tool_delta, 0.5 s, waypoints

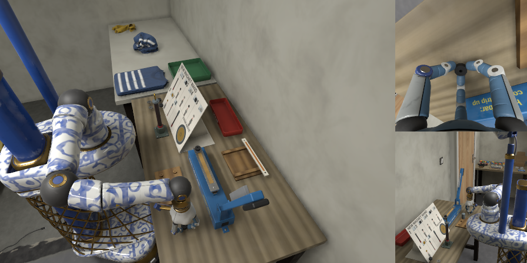R -70 868 391, 0 100 -1, 63 1 78, 23, tips 0 -20 145, 17 9 145, -16 9 145. Base. Camera 1642, -2 69 72, 100 2 0

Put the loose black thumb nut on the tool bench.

R501500501500500500507t500497500i503501500m497502501 B500500500
